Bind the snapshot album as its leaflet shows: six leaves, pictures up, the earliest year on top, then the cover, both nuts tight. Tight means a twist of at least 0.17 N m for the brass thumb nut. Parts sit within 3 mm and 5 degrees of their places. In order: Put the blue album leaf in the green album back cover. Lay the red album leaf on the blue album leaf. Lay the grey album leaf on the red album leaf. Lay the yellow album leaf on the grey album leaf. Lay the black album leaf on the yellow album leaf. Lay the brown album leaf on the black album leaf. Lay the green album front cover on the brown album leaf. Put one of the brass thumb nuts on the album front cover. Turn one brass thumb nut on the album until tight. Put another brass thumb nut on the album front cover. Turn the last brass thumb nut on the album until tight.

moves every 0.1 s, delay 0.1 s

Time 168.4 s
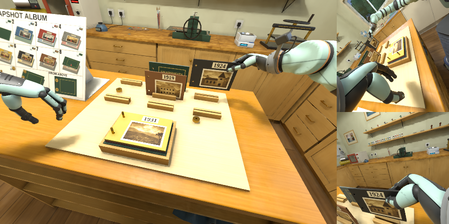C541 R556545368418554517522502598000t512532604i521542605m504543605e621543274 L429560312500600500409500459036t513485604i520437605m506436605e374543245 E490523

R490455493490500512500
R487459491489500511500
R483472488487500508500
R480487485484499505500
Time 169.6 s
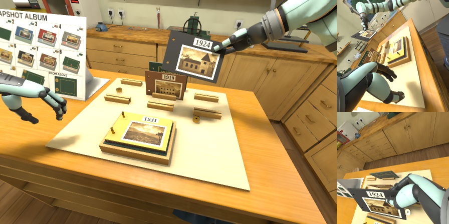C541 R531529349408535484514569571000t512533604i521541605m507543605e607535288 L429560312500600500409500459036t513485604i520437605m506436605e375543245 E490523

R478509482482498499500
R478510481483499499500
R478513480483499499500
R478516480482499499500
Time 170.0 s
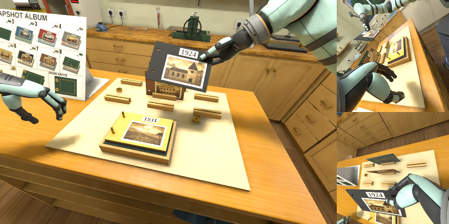C541 R521534341408530473514586550000t512533604i521541605m507544605e602535292 L429560312500600500409500459036t513485604i520437605m506436605e375543245 E490523

R478519480482499499500
R478522479483500499500
R478523478483500498500
R478524478483500498500
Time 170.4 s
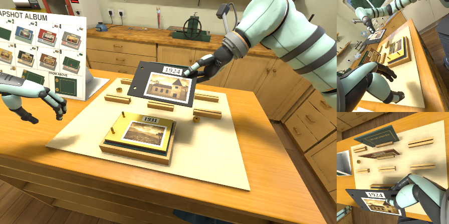C541 R512542333409524466515595528000t512533604i521541605m507544605e599539295 L429560312500600500409500459036t513485604i520437605m506436605e375543245 E490523

R478525478482500498500
R479525479483500498500
R483521483487500498500
R488515488491500499500
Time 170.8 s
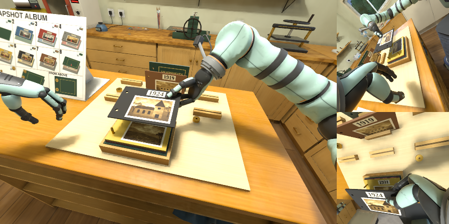C541 R502553324410518461518598502000t512533604i521541605m507544605e595546299 L429560312500600500409500459036t513485604i520437605m506436605e375543245 E490523

R494510492495500499500
R499505497
R501501499
hold
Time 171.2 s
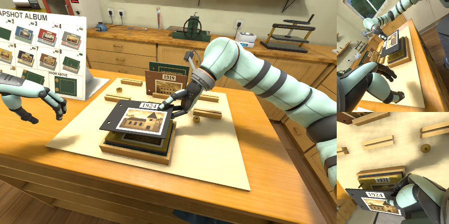C541 R498559321410516460520598493000t512533604i521541605m507544605e593549300 L429560312500600500409500459036t513485604i520437605m506436605e375543245 E490523

R501499499t505529485i494484492
hold
hold
R501500500497500500500
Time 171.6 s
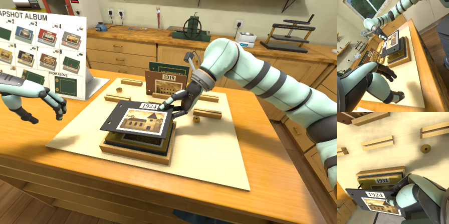C541 R498559321410516460520598493000t512533604i520541605m507544605e593549300 L429560312500600500409500459036t513485604i520437605m506436605e375543245 E490523

R501502500495500499500
R501503500494499498500
R501503500494499498500
hold
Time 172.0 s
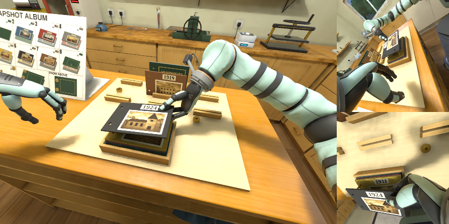C541 R499560321410515458522597487000t512533604i520541605m507544605e591550301 L429560312500600500409500459036t513485604i520437605m506436605e375543245 E490523

hold
hold
R501499498500501499500t506529484m497486492
hold
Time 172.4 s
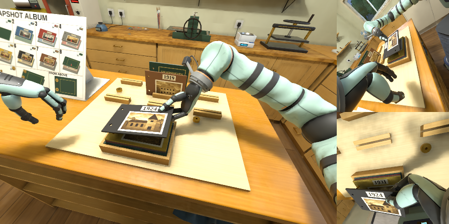C541 R499561321411514457523596484000t512533604i520541605m507544605e591550301 L429560312500600500409500459036t513485604i520437605m506436605e375543245 E490523

R500500498
R500501499
R501502499
R501502499
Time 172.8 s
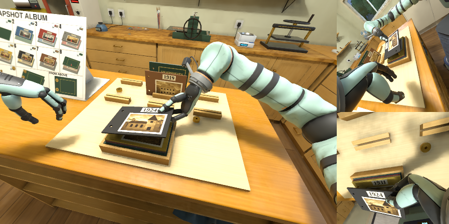C541 R499561321410515458524596484000t513532604i520542605m505543605e591550301 L429560312500600500409500459036t513485604i520437605m506436605e375543245 E490523

R501502499
R500503499
R500504499
R501504499
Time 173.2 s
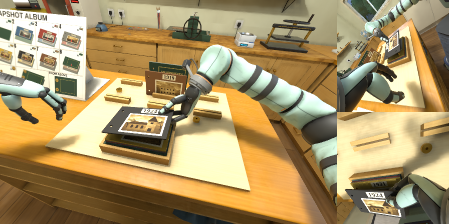C541 R499563321410515458523596484000t512533604i520541605m505544605e591551301 L429560312500600500409500459036t513485604i520437605m506436605e375543245 E490523

hold
hold
hold
R501498498500500498500
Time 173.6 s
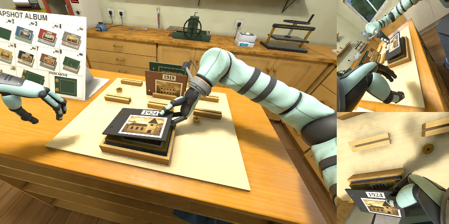C541 R499565321410515458524596484000t512533604i520541605m505544605e592552301 L429560312500600500409500459036t513485604i520437605m506436605e375543245 E490523

R501498499500500497500
R500498499500500497500
R500498499499500497500
hold
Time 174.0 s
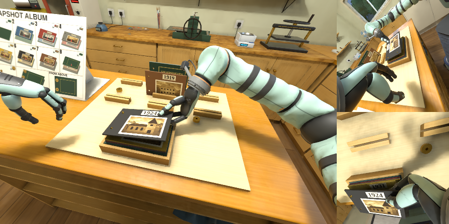C541 R498564321411519458527595484000t512533604i520541605m505544605e591550301 L429560312500600500409500459036t513485604i520437605m506436605e375543245 E490523

R500499499500500499500
hold
hold
hold
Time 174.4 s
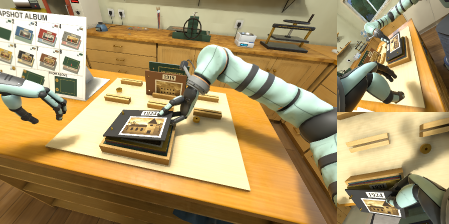C541 R498565321411520458529594483000t512533604i520541605m505544605e590550301 L429560312500600500409500459036t513485604i520437605m506436605e375543245 E490523

R501498498
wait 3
R501499499502499500500t505524489i496487494m499489494
R501499499504499500500t502510497i498495498m500496498
R502498499503499500500t500499500i501500500m499500500
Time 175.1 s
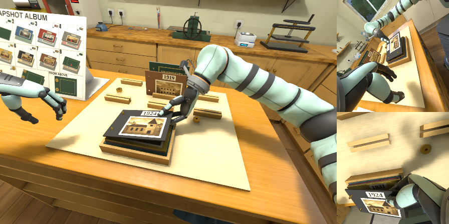C541 R498565321412521458529595486000t513532604i519542606m507544605e590549301 L429560312500600500409500459036t513485604i520437605m506436605e375543245 E490523

R502498500503499500500t500499500i501501500m498501500
R502498499t500499499i500501500m500502499
R503497499t500499499i500502500m500502499
R506497498t500496500i500506500m500505500
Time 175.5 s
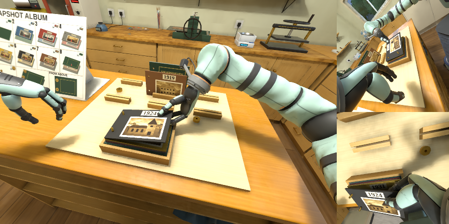C541 R499564321412522457529595489003t513530604i520544606m505546605e590549301 L429560312500600500409500459036t513485604i520437605m506436605e375543245 E490523

R509499497t500490500i500512499m499510500
R514502497t500489500i500514500m500512500
R520504497t500493500i500511500m500509500
R525503497m500507501
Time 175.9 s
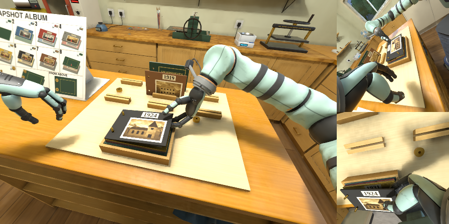C541 R505565321412522458529595489024t512520604i520554605m505558605e596549299 L429560312500600500409500459036t513485604i520437605m506436605e375543245 E490523

R526498500501500500500i500506500m500502500
R516488507508499500500
R505481512515498499500i500501500
R500477514518497498500
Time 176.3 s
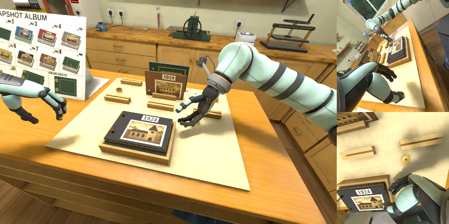C541 R512563323413526459529596497029t512519604i520560605m505560605e600547295 L429560312500600500409500459036t513485604i520437605m506436605e374543245 E490523

R500476515518497499500
R500477515518498499500i500499500
R500477514519498499500
R501478515519498499500
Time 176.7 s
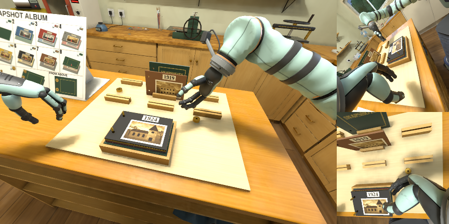C541 R512554330415538464531592525028t512519604i520560605m505560605e598539296 L429560312500600500409500459036t513485604i520437605m506436605e375543245 E490523

R501479515518498499500
R501481515518497500500
R501484515519497500500
R502486516519498499500
